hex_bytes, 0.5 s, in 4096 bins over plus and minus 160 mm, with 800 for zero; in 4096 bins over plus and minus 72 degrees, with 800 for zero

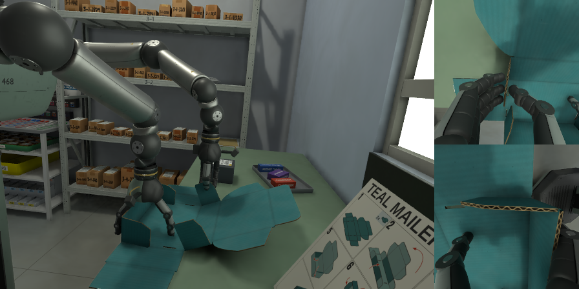R -165 401 659, 2 100 0, -99 2 12, 120, tips 0 -70 145, 23 68 146, 0 68 146, -23 68 147. L -8 335 841, 0 100 0, -12 0 -99, 5, tips 0 12 145, 23 -12 146, 0 -11 146, -23 -12 146. Base. Camera 1218, 2 23 97, 100 -7 0

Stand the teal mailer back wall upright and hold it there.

8008008008008008002A380080080080080080080080E7FA800800800800800800800800800FFF8007E47FA80083980280082180080082B801800800800
